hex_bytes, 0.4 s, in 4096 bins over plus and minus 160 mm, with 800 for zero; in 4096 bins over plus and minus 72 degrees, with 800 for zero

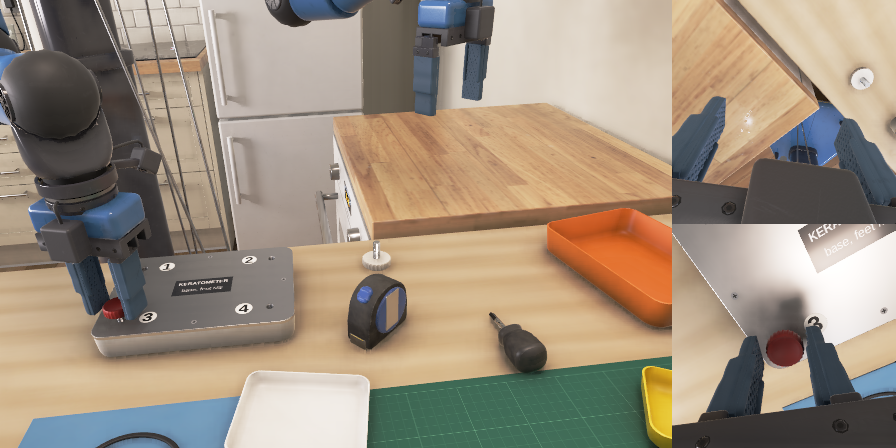R -252 314 432, 0 100 0, 97 0 -22, 37. L 148 166 668, 0 100 0, -74 0 -67, 94. Base. Camera 371, -2 47 88, 100 4 0

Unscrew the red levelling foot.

7FF7FF8017FC7F5D539B3800800800800800800000800800800
